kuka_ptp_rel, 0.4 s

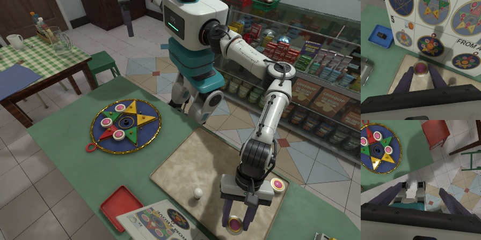R joints 121 39 -82 113 -56 104 -90, 332 -138 321, 0 0 -100, -17 -99 0, 128. L joints 63 94 -69 63 84 -63 24, 367 803 107, 25 33 -91, 78 -62 -1, 51. Torso joints 355. Base. Camera 569 815 731, -32 -55 -77, -87 49 1

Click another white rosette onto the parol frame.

L: PTP_REL {A1 -0.63, A2 8.32, A3 0.41, A4 21.95, A5 2.15, A6 0.67, A7 -0.28}
L: GRIP(41.2)
